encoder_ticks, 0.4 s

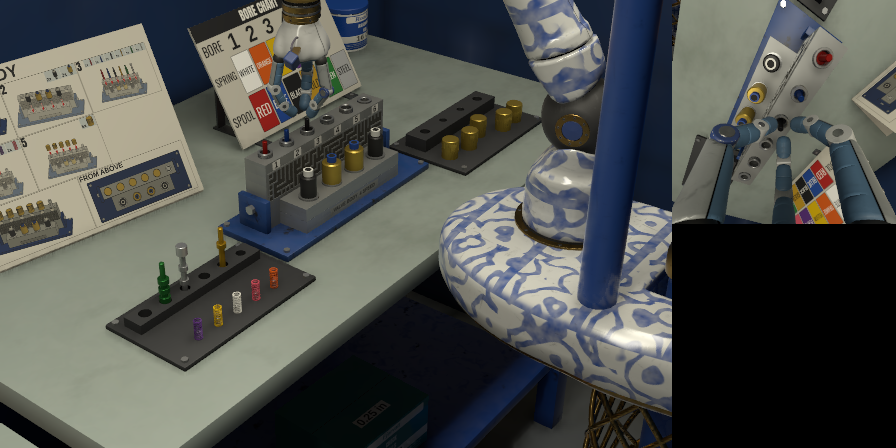R joints -12 24 -8 98 5 58 2, 520 52 183, 0 1 -100, 100 1 0, 18, tips 0 -17 146, 15 9 146, -15 8 146. Torso joints 542. Base. Camera -531 1280 938, 54 -67 -52, -78 -62 -1
1908,2320,1958,3168,2099,2704,2074,18,0,-17,146,15,9,146,-15,8,146,542,0,0,2048

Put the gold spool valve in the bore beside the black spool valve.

1802,2324,1984,3154,2083,2716,2214,18,0,-17,146,15,9,146,-15,8,146,542,0,0,2048
